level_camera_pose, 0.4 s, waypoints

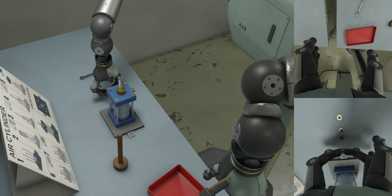R -121 963 956, 3 100 1, 87 -3 49, 4, tips 0 -13 129, 23 80 144, 0 9 131, -23 79 144. L 193 656 337, 0 100 0, -47 0 88, 126, tips 0 76 145, 23 -74 147, 0 -74 147, -23 -74 147. Base. Camera 996, 3 72 69, 100 -4 0
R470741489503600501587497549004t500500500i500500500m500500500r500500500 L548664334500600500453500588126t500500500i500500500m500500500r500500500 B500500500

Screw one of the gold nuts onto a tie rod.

R470739489503600501587496549000t500504497i500497501m500492495r500499501
